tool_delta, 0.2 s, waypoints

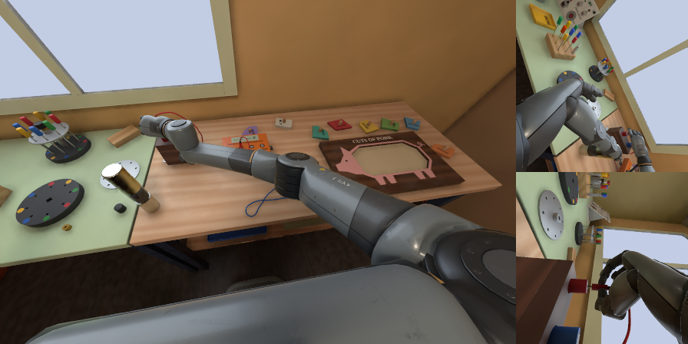R -374 420 525, -28 49 82, -95 -28 -15, 0, tips 17 34 108, 25 56 109, 6 45 63, -14 43 56. L -551 243 114, 48 18 86, 83 -41 -38, 96, tips 17 13 122, 29 -106 123, 6 -107 125, -18 -107 121. Base. Head -9 53. Camera 600, 0 80 60, 100 0 0

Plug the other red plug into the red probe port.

R501500500500501500499t502506498i499494497m500500500r500500500 L500500500 B500500500
